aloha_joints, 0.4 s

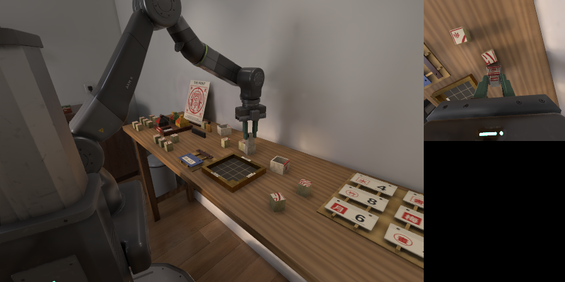R joints 74 47 70 0 63 -69, 160 -573 80, 0 0 -100, -8 -100 0, 28. Torso joints 404. Base. Camera -484 -179 396, 86 -31 -41, -36 -93 -6
[1.284, 0.820, 1.229, -0.002, 1.093, -1.199, 0.25, 0.404, 0.000, 0.000, 0.000]

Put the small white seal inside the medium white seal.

[1.286, 0.864, 1.250, -0.001, 1.031, -1.201, 0.00, 0.403, 0.000, 0.000, 0.000]
